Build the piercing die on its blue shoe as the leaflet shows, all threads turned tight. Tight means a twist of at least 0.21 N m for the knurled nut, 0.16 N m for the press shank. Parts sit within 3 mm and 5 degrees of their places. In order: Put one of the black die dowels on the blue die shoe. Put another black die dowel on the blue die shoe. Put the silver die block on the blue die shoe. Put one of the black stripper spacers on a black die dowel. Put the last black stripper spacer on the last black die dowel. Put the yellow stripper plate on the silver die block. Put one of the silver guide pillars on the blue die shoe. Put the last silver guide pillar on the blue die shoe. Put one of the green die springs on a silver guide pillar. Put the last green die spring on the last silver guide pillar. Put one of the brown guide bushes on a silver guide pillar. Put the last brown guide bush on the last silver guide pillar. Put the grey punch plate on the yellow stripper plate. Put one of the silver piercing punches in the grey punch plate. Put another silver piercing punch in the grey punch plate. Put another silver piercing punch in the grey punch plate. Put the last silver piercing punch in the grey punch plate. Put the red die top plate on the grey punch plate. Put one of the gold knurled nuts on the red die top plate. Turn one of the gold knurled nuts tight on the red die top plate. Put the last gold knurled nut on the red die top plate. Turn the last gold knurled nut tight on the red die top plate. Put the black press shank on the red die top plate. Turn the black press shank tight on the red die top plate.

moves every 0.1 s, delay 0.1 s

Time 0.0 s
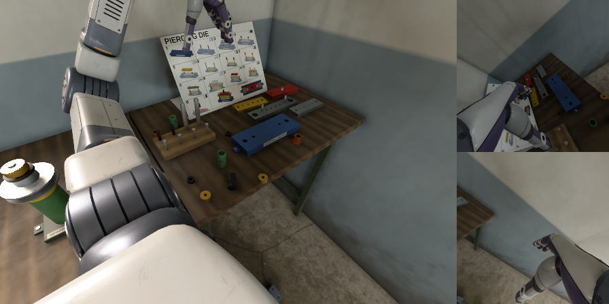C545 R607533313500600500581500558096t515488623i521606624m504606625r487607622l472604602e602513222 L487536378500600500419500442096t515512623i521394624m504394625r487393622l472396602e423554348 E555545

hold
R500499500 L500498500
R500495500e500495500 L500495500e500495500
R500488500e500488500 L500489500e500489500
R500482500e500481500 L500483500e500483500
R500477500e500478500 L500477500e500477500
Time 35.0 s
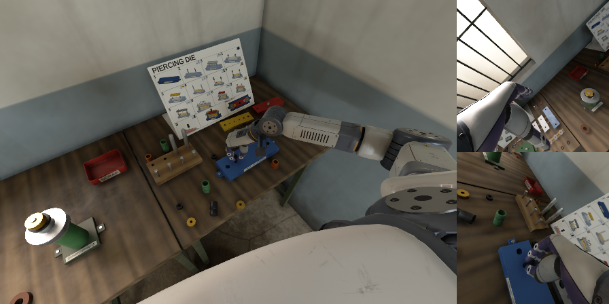C553 R506651356501600500403501526001t516538624i524555626m506552625r490542558l478541552e600588315 L350533247500600500541500409096t515512623i521394624m504394625r487393622l472396602e367551179 E476553

Rt500495500i500505500m500505500
Rt500485500i500515500m500520500r500500502l500499502
Rt500475500i500523499m500526500r500500504
Rt499477500i499522500m500527500r500499503l501498503
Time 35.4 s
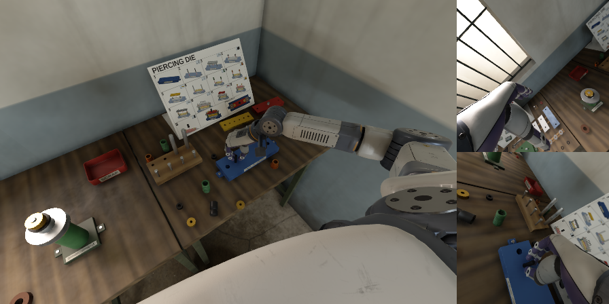C553 R506651356501600500403501526015t516531625i524562626m507560625r490542558l478541553e600588315 L350533247500600500541500409096t515512623i521394624m504394625r487393622l472396602e367551179 E476553

Ri499515500m500516500l500499502
Rr500500502
Rr500500502l500500502
hold
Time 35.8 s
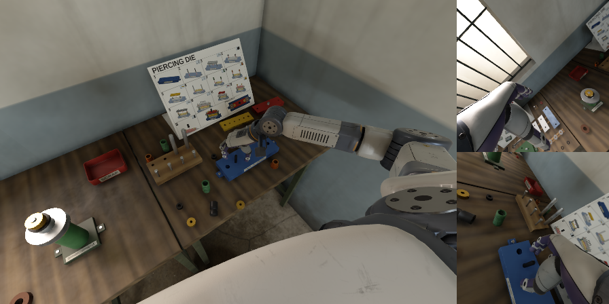C553 R506651356501600500403501526062t515508625i524585626m507586625r490541562l478539556e600588315 L350533247500600500541500409096t515512623i521394624m504394625r487393622l472396602e367551179 E476553

Rr500500502
Rl500500502
R500499500r500500502
hold
R500498500r500499501l501500501
R500487500
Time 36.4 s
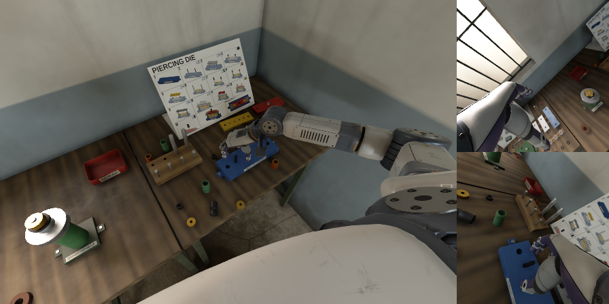C553 R506651356501600500403501526063t515508625i524586626m507586625r490541565l478539559e600588315 L350533247500600500541500409096t515512623i521394624m504394625r487393622l472396602e367551179 E476553

R501473501
R511467510500503500500
R524473520500507500500
R537485531499512500500
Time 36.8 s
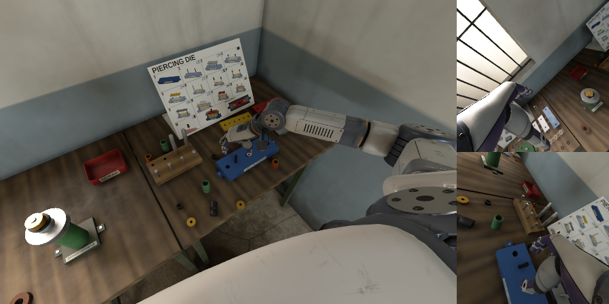C553 R507643357501600500404501527063t515508625i524586626m507586625r490540566l479539560e602585315 L350533247500600500541500409096t515512623i521394624m504394625r487393622l472396602e367551179 E476553

R543497536499513500500
R546504539500514500500
R546506539501514500500
R546506539501514500500
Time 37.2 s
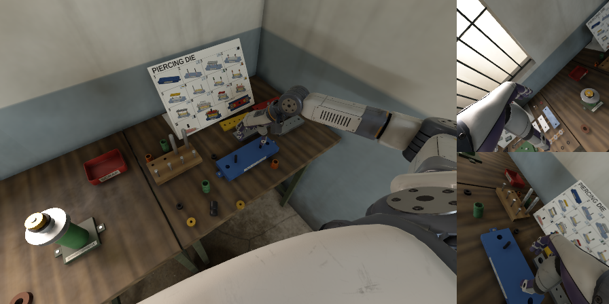C553 R522639370501600499409501542063t515508625i524586626m507586625r490540566l479539560e608579312 L350533247500600500541500409096t515512623i521394624m504394625r487393622l472396602e367551179 E476553

R546506538500514500500
R545505539500514500500
R545505538501515500500
R545505539501515500500e499498502
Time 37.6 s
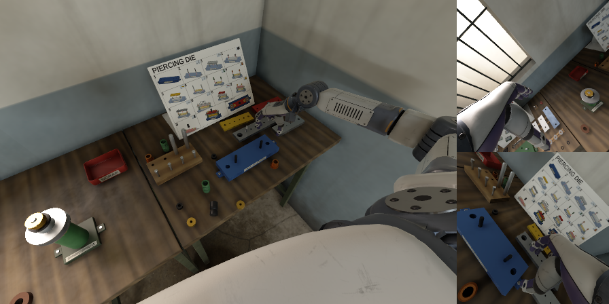C553 R540642385501600499419501558063t515508625i524586626m507586625r490540566l479539560e610577311 L350533247500600500541500409096t515512623i521394624m504394625r487393622l472396602e367551179 E476553

R545506538501514500500e496499505
R546505539501514500500
R545506538501514500500
R543511536500513500500
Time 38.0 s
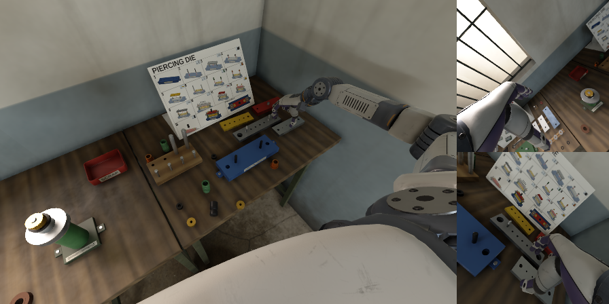C553 R557644400500600499432500573063t515508625i524586626m507586625r490540566l479539560e609577312 L350533247500600500541500409096t515512623i521394624m504394625r487393622l472396602e367552179 E476553

R538518533500512499500
R526526523500508499500
R513527512501505499500
R504521503
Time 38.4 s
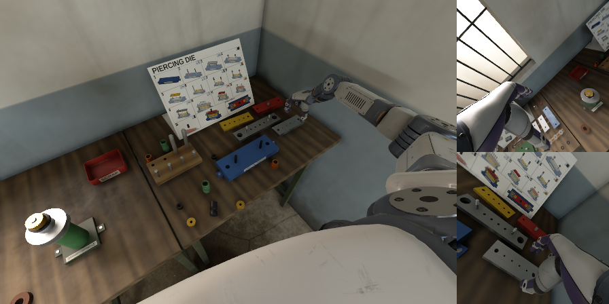C553 R572650413500600499444501583063t515508625i524586626m507586625r490540566l479539560e602582317 L350533247500600500541500409096t515512623i521394624m504394625r487393622l472396602e367552179 E476553

hold
hold
hold
hold
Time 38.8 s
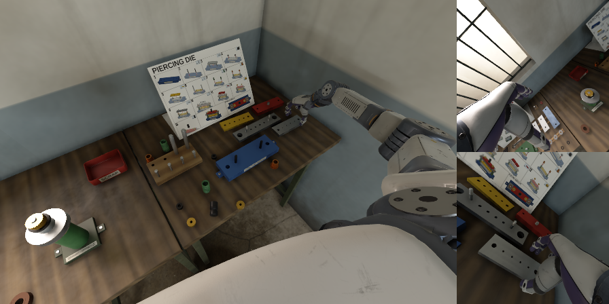C553 R573655413500600500445500584063t515508625i524586626m507586625r490540566l479539560e600585317 L350533247500600500541500409096t515512623i521394624m504394625r487393622l472396602e367552179 E476553

R497503496t500497500i500504500m500503500
R494507493
R495511493
R497513497
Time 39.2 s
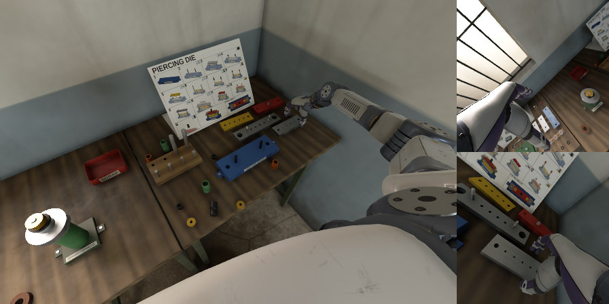C553 R572656412500600500445500584068t515506625i524589626m507589625r490540566l479539560e601585316 L350533247500600500541500409096t515512623i521394624m504394625r487393622l472396602e367552179 E476553

R499511500
hold
hold
R501499500
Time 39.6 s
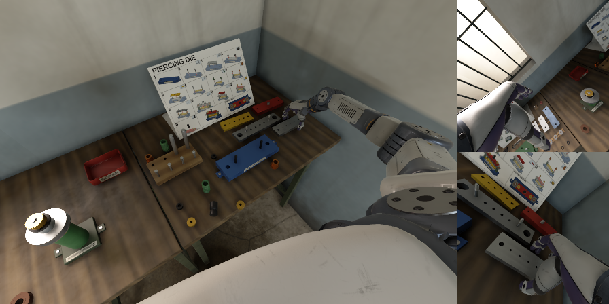C553 R571660411500600500445500584069t515505625i524590626m507589625r490540566l479539560e599587316 L350533247500600500541500409096t515512623i521394624m504394625r487393622l472396602e367552179 E476553

hold
hold
hold
R500502500
R500504500
